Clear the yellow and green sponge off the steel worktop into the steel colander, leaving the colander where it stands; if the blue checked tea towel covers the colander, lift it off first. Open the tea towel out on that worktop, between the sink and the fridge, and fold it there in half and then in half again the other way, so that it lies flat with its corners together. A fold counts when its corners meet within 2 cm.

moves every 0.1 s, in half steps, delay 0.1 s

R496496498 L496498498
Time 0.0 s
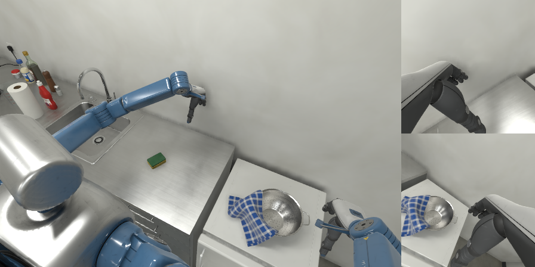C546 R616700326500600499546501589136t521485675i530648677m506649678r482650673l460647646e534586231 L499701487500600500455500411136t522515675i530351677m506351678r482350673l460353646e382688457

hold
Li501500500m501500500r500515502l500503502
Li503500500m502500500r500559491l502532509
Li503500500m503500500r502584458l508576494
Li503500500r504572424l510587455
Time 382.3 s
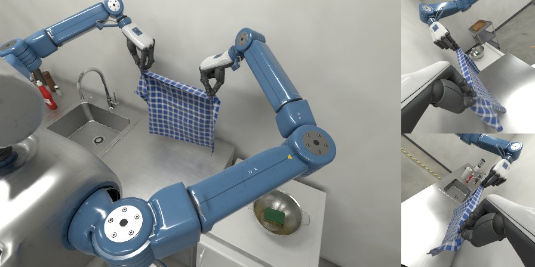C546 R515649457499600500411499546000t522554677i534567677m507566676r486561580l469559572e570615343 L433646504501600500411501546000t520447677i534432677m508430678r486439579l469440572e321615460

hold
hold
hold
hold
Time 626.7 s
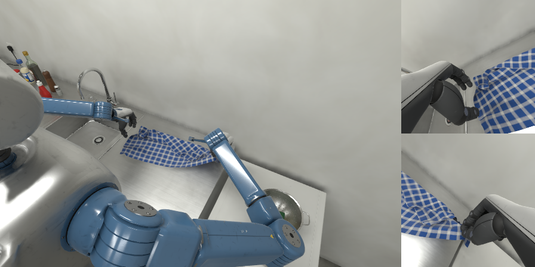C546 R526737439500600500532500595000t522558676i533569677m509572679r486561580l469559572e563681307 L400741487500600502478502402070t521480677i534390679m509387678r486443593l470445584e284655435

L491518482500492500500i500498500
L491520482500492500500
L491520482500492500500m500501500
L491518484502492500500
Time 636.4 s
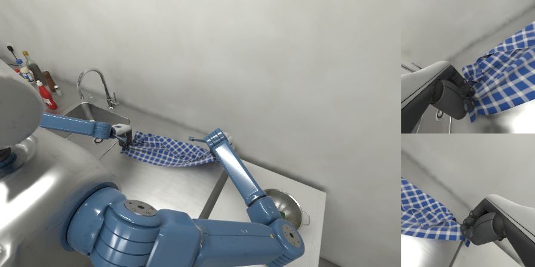C546 R525737439500600500532500595000t522558676i533569677m509572679r486561580l469559572e563681307 L396764480501600503474503403000t523453674i532435676m510436675r486439579l469441572e283663430

L508440510500504500500
L515434521500508500500e505470518
L521428529500510500500
L524426533500512500500
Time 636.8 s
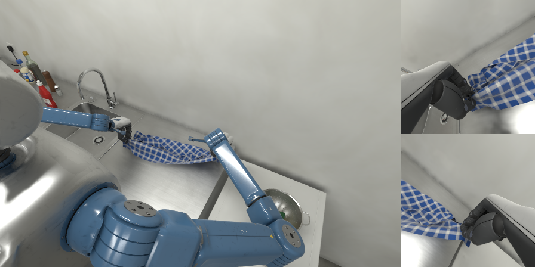C546 R526736438500600500532500595000t522558676i533569677m509572679r486561580l469559572e563681307 L397752483501600503471503404000t523453674i532435676m510436675r486439579l469441572e281657432

L521430531498512500500
L517444523500508500500
L513460515500506500500
L506480504
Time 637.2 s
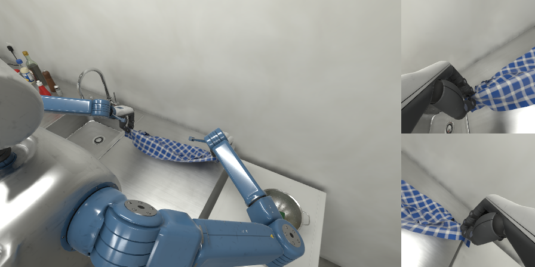C546 R526737439500600500532500595000t522558676i533569677m509572679r486561580l469559572e563681307 L402738490501600503464503407000t523453674i532435676m510436675r486439579l469441572e282652435

hold
hold
hold
L500498498
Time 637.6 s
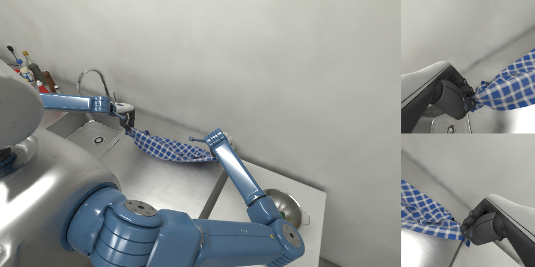C546 R526736439500600500532500595000t522558676i533569677m509572679r486561580l469559572e563681307 L403735490501600503463503407000t523453674i532435676m510436675r486439579l469441572e282651435

hold
hold
hold
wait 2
R502480502500502500500 L502482504
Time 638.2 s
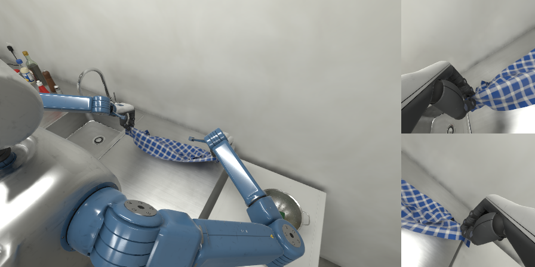C546 R526737439500600500532500595000t522558676i533569677m509572679r486561580l469559572e563681307 L403735490501600503463503407000t523453674i532435676m510436675r486439579l469441572e282651435

R504462506500504500500 L507462514500502500500
R509438512502506500500 L511436525500504500500
R513422515502508500500 L514420531500506500500e511468520
R513412517502510500500 L516410535500506500500
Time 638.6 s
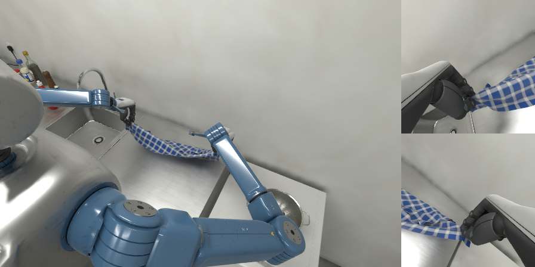C546 R527727441500600501536499593000t522558676i533569677m509572679r486561580l469559572e563680309 L404726495501600503461503408000t523453674i532435676m510436675r486439579l469441572e283649436

R513408517502510498500 L516406537500506500500
R513406519500508498500e506468548 L516406537500506500500
R515406521500508500500e506464550 L516408539500506500500
R515406523500508500500 L518408539
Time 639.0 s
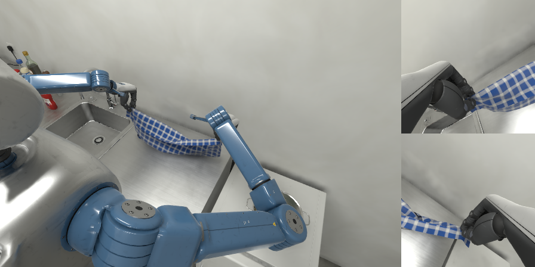C546 R530708446501600502542498591000t522558676i533569677m509572679r486561580l469559572e565674317 L407707503501600502457503410000t523453674i532435676m510436675r486439579l469441572e285642440

R515408523500506500500 L520408539500504500500
R515410525 L520408543
R519410527 L520410543e537476528
R519410529 L522412543e543476530
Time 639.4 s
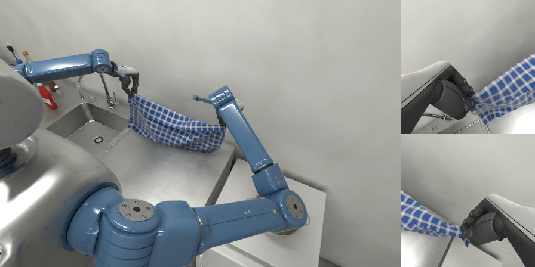C546 R534687453501600502545498589000t522558676i533569677m509572679r486561580l469559572e566665329 L412686514501600502455502411000t523453674i532435676m510436675r486439579l469441572e291635446

R519410529 L522412543e545474530
R517416527 L522416541502500500500
R515424525 L520422539
R513440519502500498500 L515440527
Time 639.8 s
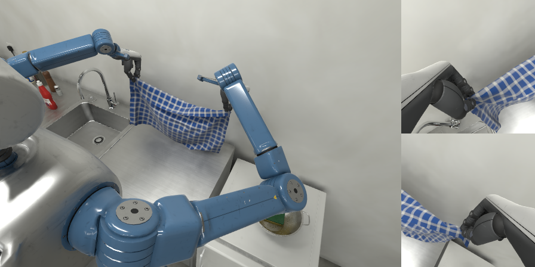C546 R538669460501600502545498589000t522558676i533569677m509572679r486561580l469559572e565656338 L416669524501600502455502411000t523453674i532435676m510436675r486439579l469441572e299630451

R509458512 L511456518
R502478502 L504478506
hold
L500498496
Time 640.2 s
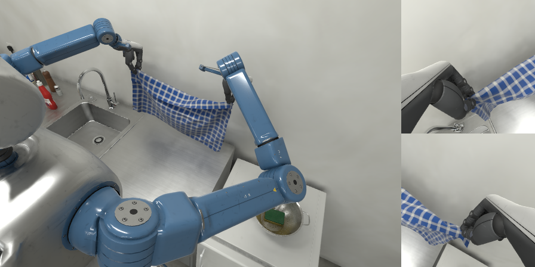C546 R539664462502600502545498589000t522558676i533569677m509572679r486561580l469559572e565654341 L418663526501600502455503411000t523453674i532435676m510436675r486439579l469441572e302628453

R502500496
hold
hold
hold
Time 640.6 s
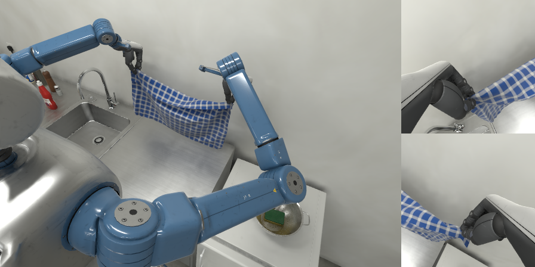C546 R539664462502600502545497589000t522558676i533569677m509572679r486561580l469559572e565654341 L418663526501600503455503411000t523453674i532435676m510436675r486439579l469441572e302628453

R502500498
hold
R500498496
hold
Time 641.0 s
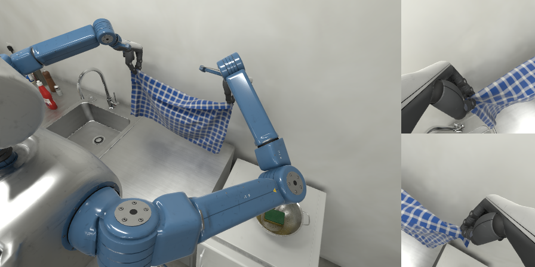C546 R539664462502600502545497589000t522558676i533569677m509572679r486561580l469559572e565654341 L418663526501600503455503411000t523453674i532435676m510436675r486439579l469441572e302628453

hold
hold
hold
hold
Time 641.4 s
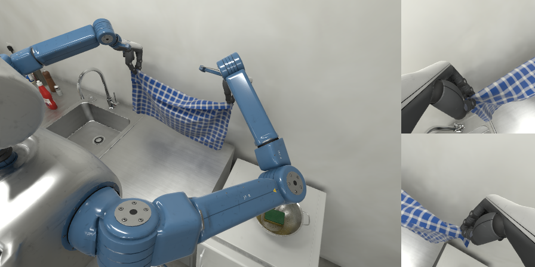C546 R539664462502600502545497589000t522558676i533569677m509572679r486561580l469559572e565654341 L418663526501600503455503411000t523453674i532435676m510436675r486439579l469441572e302628453

hold
hold
hold
hold
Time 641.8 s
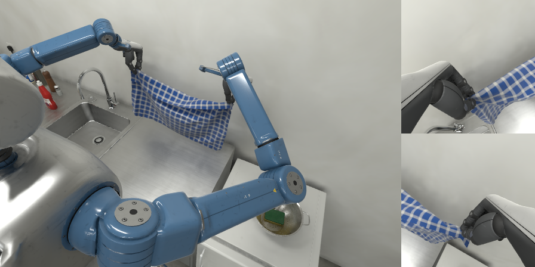C546 R539664462502600502545497589000t522558676i533569677m509572679r486561580l469559572e565654341 L418663526501600503455503411000t523453674i532435676m510436675r486439579l469441572e302628453

hold
hold
hold
hold
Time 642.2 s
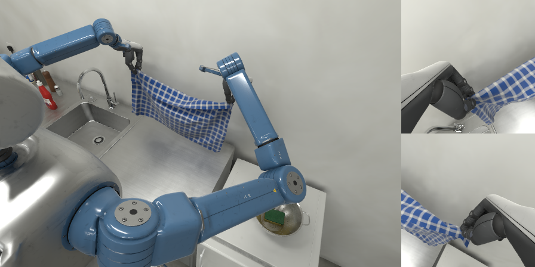C546 R539664462502600502545497589000t522558676i533569677m509572679r486561580l469559572e565654341 L418663526501600503455503411000t523453674i532435676m510436675r486439579l469441572e302628453

hold
hold
hold
hold
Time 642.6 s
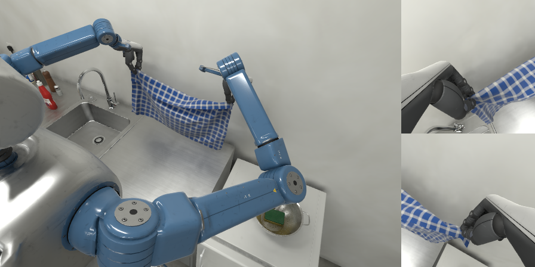C546 R539664462502600502545497589000t522558676i533569677m509572679r486561580l469559572e565654341 L418663526501600503455503411000t523453674i532435676m510436675r486439579l469441572e302628453

hold
hold
hold
hold
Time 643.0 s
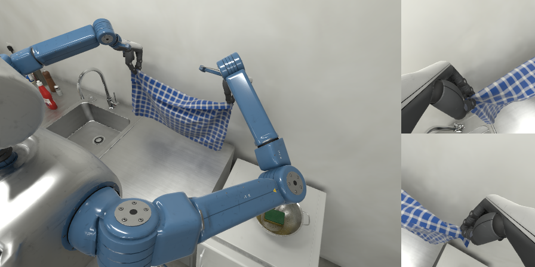C546 R539664462502600502545497589000t522558676i533569677m509572679r486561580l469559572e565654341 L418663526501600503455503411000t523453674i532435676m510436675r486439579l469441572e302628453

hold
hold
hold
hold
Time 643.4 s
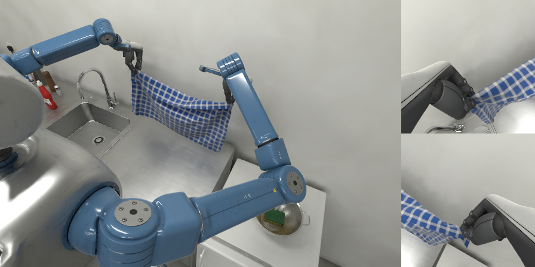C546 R539664462502600502545497589000t522558676i533569677m509572679r486561580l469559572e565654341 L418663526501600503455503411000t523453674i532435676m510436675r486439579l469441572e302628453

hold
hold
hold
hold
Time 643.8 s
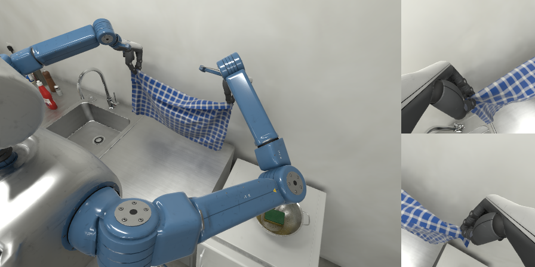C546 R539664462502600502545497589000t522558676i533569677m509572679r486561580l469559572e565654341 L418663526501600503455503411000t523453674i532435676m510436675r486439579l469441572e302628453

hold
hold
R498514490e502504494 L498514492
R493532482 L495532488
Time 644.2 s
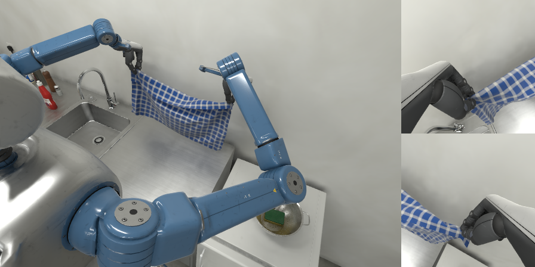C546 R539665461502600502545497589000t522558676i533569677m509572679r486561580l469559572e565654340 L417664526501600503455503411000t523453674i532435676m510436675r486439579l469441572e302628452

R489548473 L491548484
R486552465 L491554482
R482558455 L487560477
R475560447 L485560471e483518489
